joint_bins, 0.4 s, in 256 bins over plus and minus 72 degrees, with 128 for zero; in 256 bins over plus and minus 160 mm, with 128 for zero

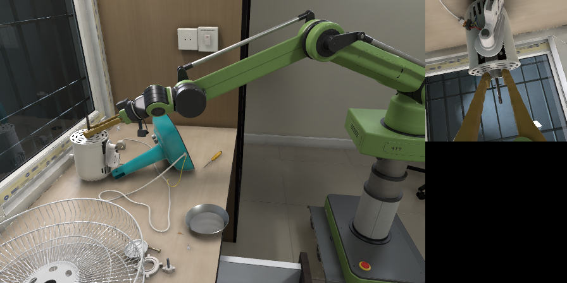R joints 69 69 110 -31 30 36, 418 -1164 181, 6 -90 -43, 100 6 0, 28. Torso joints 197. Camera 1252 -644 606, -88 -12 -46, -13 99 0

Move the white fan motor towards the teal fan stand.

128 129 128 128 129 127 133 128
